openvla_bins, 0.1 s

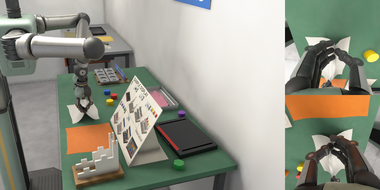R -329 81 1525, -1 91 42, -96 11 -27, 0, tips 0 -7 144, 23 2 146, 0 10 147, -23 1 146. L -384 -2 1699, -1 91 42, 96 -12 27, 0, tips 0 14 143, 23 -5 145, 0 -3 147, -23 4 145. Base. Camera 1617, 1 -90 -43

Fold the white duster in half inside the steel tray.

128 122 125 128 128 128 0 128 128 128 128 128 128 128 128 128 128 128 128 128 122 125 128 128 128 0 128 128 128 128 128 128 128 128 128 128 128 128 128 128 128
